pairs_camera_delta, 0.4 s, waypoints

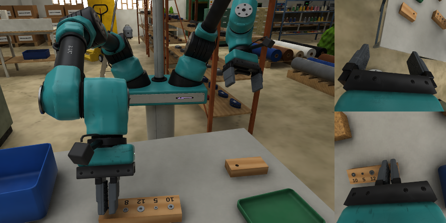R -104 165 404, 5 99 -14, -100 4 -8, 7. L 240 -85 715, -1 95 -31, -93 -12 -35, 94. Camera 369, -1 -90 -43

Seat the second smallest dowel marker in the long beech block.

R: position x=+0 y=+2 z=+1 grip=-7 | L: position x=+0 y=+0 z=+0
